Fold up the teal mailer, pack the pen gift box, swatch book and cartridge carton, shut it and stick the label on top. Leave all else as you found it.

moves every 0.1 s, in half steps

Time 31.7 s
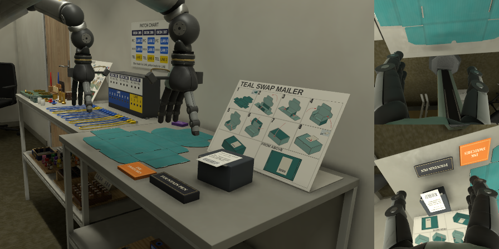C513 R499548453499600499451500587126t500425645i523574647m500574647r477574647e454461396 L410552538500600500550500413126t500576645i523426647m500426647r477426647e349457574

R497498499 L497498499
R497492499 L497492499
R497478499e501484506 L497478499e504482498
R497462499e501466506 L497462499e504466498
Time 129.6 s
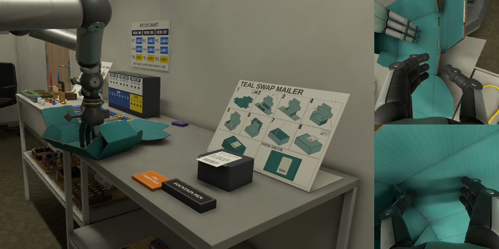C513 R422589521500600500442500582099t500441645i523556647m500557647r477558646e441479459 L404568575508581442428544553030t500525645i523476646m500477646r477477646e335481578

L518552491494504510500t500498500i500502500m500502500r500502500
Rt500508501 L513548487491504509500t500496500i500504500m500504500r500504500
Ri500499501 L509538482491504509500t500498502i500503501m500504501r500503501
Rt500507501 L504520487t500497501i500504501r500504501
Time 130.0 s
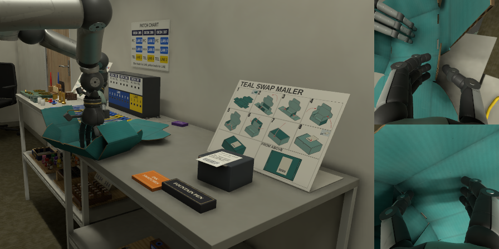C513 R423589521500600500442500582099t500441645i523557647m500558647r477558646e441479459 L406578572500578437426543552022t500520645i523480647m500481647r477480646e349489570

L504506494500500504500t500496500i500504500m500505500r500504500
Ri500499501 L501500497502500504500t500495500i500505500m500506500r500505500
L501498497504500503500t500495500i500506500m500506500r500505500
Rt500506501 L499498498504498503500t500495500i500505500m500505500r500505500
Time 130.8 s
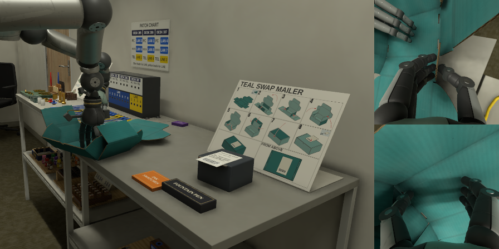C513 R422589521500600500442500582099t500441645i523557647m500558647r477558646e441479459 L407578571497579439424538552001t500511645i523492647m500493647r477491647e353489567

Rm500499500 L499502494504498504500t500499500i500505500m500501500r500505500
L496500488513498500500t500493497i500504498m500505497r500503498e468480525
Ri500501501 L493496481524496495500t500482491i500508496m500511495r500508496e426474553
Rt500505502 L492488479533496490500t500472483i500513493m500516492r500513493
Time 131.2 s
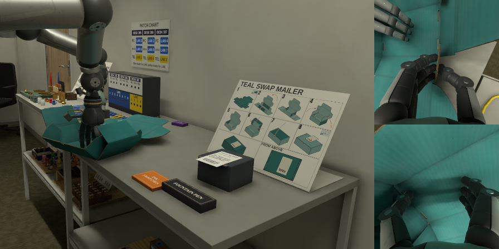C513 R422589521500600500442500582099t500441645i523557647m500557647r477558646e441479459 L406577569500587450423531555000t500509645i523494646m500494647r477493646e345485573

L491486478536496491500t500471482i500514493m500517492r500514493
L493488477536494491500i500515492m500518491r500515493
Ri500502500 L494490474538492490500
Rt500505501 L493492472538492490500
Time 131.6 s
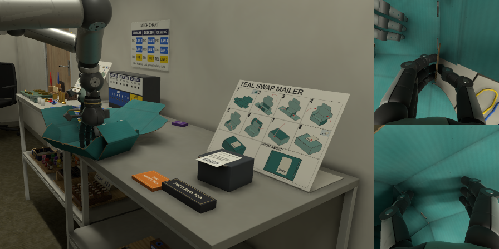C513 R422589521500600500442500582099t500441645i523556647m500557647r477558646e441479459 L405576565508597477422521559000t500508644i523494646m500494647r477494646e330482580

Ri500503500 L493492472535492489500
L491494473535492489500
L492496470535492489500
L490498471535492489500
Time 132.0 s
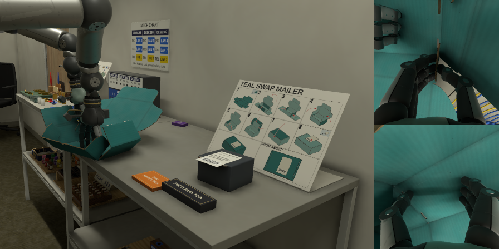C513 R422589521500600500442500581099t500441645i523556647m500557647r477558646e441479459 L403575561517598504419512557000t500509644i523494646m500494647r477494646e326479582

Rt500504501i500504500 L490500471534494487500e521490492
L488504472533494486500e530490487
L488506472533496486500e538488483
L487508475534498483500e551494477
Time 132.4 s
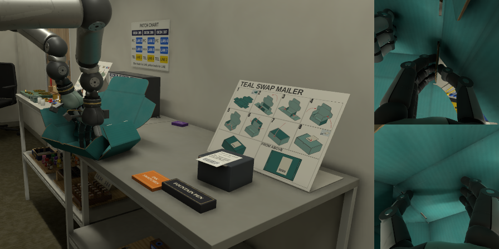C513 R422589521500600500441500581099t500441645i523556646m500557647r477558646e441479460 L401576557528592529417507556000t500509644i523494646m500494647r477494646e331477579

R499524494503504501500i500505500 L488510477534500483500e558502473
L488514477529500486500e563510469
L490516480523500488500
Ri500505500 L493520486514502493500
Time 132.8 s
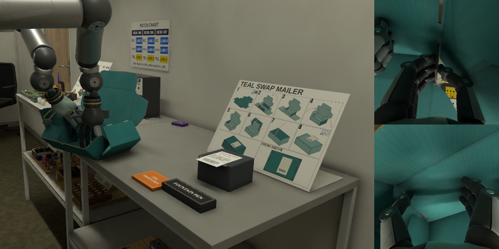C513 R422589521500600500442500581099t500441645i523557646m500558647r477558646e441479460 L399578554538580546418506557000t500508644i523493647m500494646r477495645e343479574

L496522493506502499500i500517491r500512494
Ri500505500 L498520496
R497526495t500503501
Ri500505501
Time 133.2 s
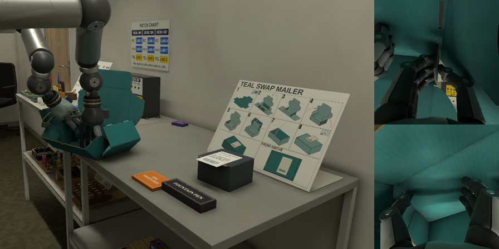C513 R422589521500600500442500581099t500441645i523557646m500558647r477558646e441479460 L399579553539579547418506557000t500508644i523492647m500494646r477495645e346480572

Ri500506501
R497524495 Lt500473483i500519490r500510496
R497522495501506502500i500506500 L500516504498502505500
R497518495501508502500 L502516508498504505500
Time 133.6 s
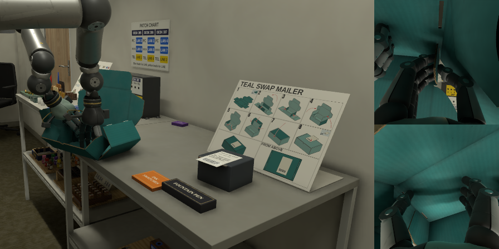C513 R422589521500600500443500582098t500441645i523559647m500557647r477558646e441479459 L399579553539579547418506558000t500508644i523492647m500494646r477495645e345480572

R500518496503512501500t500502501 L509516513497510504500i500517492m500517492r500513494
R503518496503516501500 L520516517497514504500
R505518497503520501500i500500499 L528516520500518504500
R507516496504522503500i500498499 L533516521500520504500
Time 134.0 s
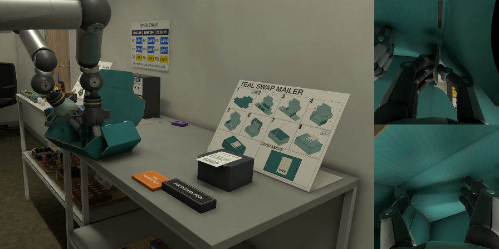C513 R423589521501600500452500588099t500441645i523563646m500558646r477558646e441480459 L404579556544579543425506566000t500508644i523492647m500494647r477495645e340480576

R509516496502522504500i500497499 L535516521500522504500
R507518496502522504500i500496500 L535516521500524504500
R506516495504522503500 L534516519500522504500
R504516496504522503500t500501500 L533516517499520503500
